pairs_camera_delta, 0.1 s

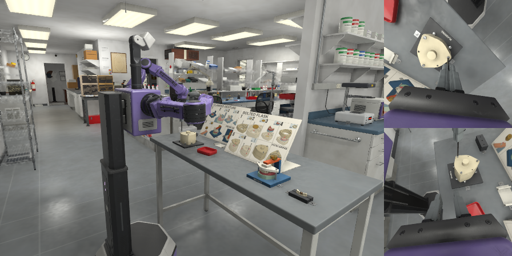R -4 -30 1397, -39 56 73, 84 -11 53, 30. L -75 -60 1631, -1 98 22, -89 -11 44, 4. Base. Camera 471, 1 -98 -22

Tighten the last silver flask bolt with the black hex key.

R: position x=+0 y=+0 z=+0 rotation rx=+0.1 ry=+0.0 rz=+0.0 | L: position x=-1 y=+7 z=+2 rotation rx=+0.0 ry=-0.1 rz=-0.1 grip=-4
